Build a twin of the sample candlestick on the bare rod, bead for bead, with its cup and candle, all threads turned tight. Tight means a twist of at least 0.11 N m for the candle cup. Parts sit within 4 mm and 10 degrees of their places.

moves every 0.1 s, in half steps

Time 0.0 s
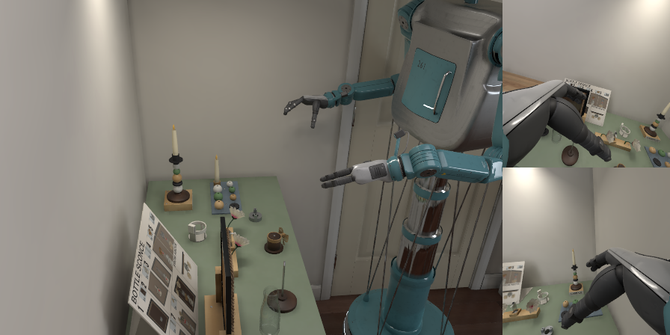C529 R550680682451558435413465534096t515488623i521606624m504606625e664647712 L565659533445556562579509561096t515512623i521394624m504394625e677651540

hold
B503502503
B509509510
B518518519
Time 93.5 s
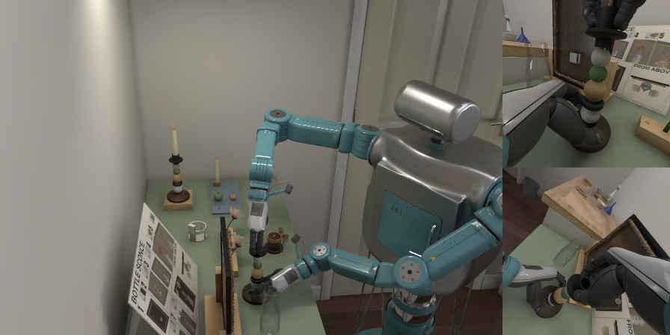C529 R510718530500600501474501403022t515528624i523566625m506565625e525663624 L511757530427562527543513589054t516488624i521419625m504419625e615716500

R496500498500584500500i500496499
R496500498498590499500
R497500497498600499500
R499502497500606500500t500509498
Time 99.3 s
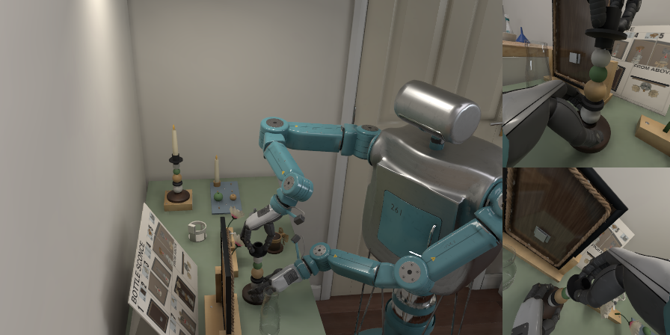C529 R510718530500600499400500509021t514528624i524564626m506565625e521662599 L511757530427562527544513589054t516488624i521419625m504419625e615716500

R498504499503612499500e513466399
R498502499502592501500e517458423
R498500499500548500500
hold
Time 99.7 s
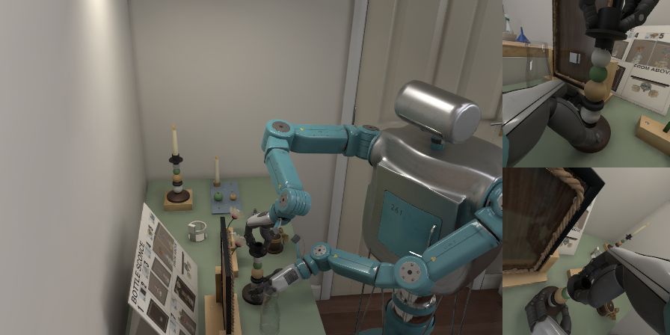C529 R510718530500600500424500565021t514528624i524565626m506565625e524656584 L511757530427562527544513589054t516488625i521419625m504419625e615716500

R498502499t502509498i499493498 Lm498502500
hold
Rt501505499i500496499m500498500
R498502499500498500500t500501500i500499500m500499500e502488501
R498502499500486500500t500499500i500501500m500501500e503476503
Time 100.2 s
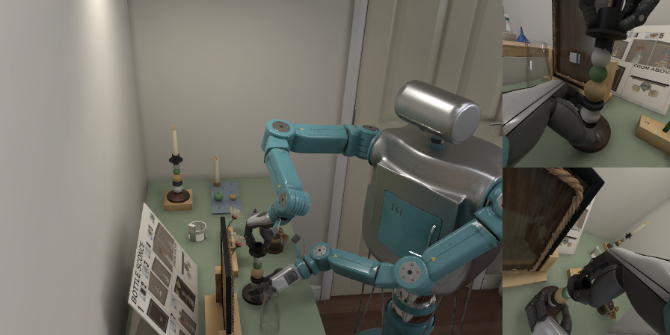C529 R510718530500600500424500565022t515528624i524565626m506566625e524655584 L511757530427562527544512589054t516488625i521419625m504419625e616716500

R498500499500462500500t500498500i499502500m500502500
R498502499500434500500t500498500i499502500m500502500e494484547
R498502499501406498500t500497500i500503500m500503500
R497500501501390498500t500495500i500507500m500506500
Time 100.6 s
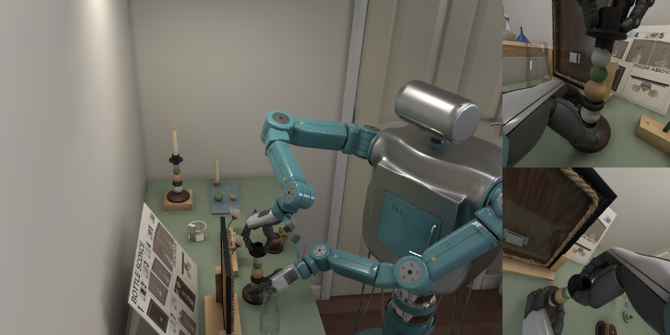C529 R510718530500600500403500524027t515526624i523568626m506568625e523651593 L511757530427562527544512589054t516488625i521419625m504419625e616716500

R497502501498384499500i500505499m500505500
R496500500498384499500m500502500
R496500500500388500500e511512600
R494500500500394500500
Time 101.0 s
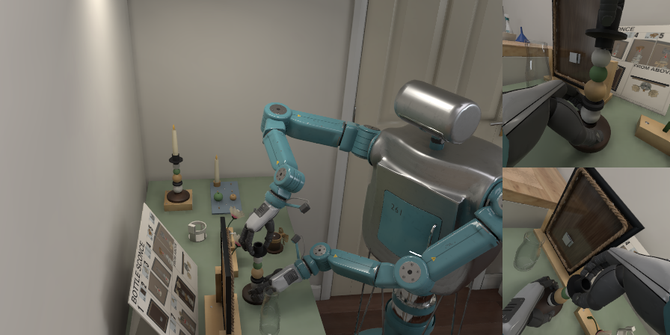C529 R510718530500600501418500442036t514522624i523573625m506572625e523653615 L511757530427562527544512589054t516488625i521419625m504419625e616716500

R496500498498408499500
R494500498499420497500
R494502498499424497500
R496502498498424499500
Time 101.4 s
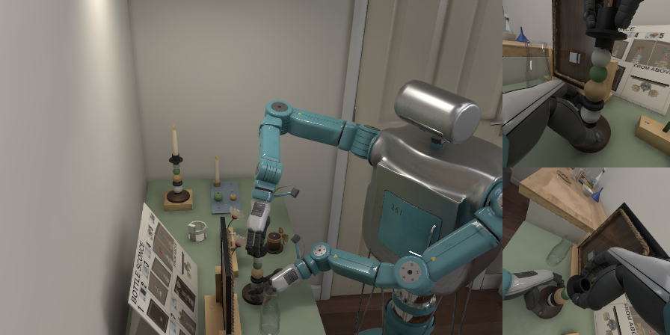C529 R510718530501600501469501405036t514521624i523573625m506572625e525656623 L511757530427562527544512589054t516488625i521419625m504419625e616716500

R498500499499424502500
R500502500500424500500e491542481
R497504501500414500500e487562464
R496506505500404500500
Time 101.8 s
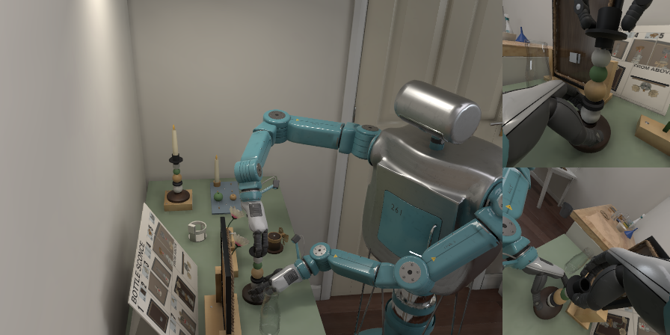C529 R510718530500600500526500404036t514521624i523573625m506572625e523664619 L511757530427562527544512589054t516488625i521419625m504419625e616716500

R497504503498424499500
R499502497498464499500
Lt493500499
hold
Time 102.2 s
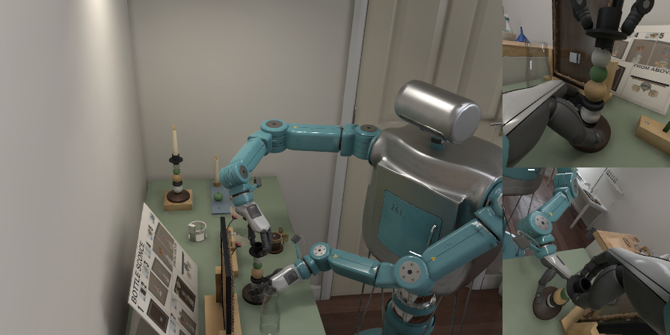C529 R510718530500600499557499418036t514521624i523573625m506572625e522667613 L511757530427562527544512589054t516488624i521419625m504419625e616716500

R496502500502500501500t501501500 Lm499502501
Rt501506500i500495500m500495500
R498502499500502500500i500491500
R498502499500508500500i500496500m500495500 Lm498502501
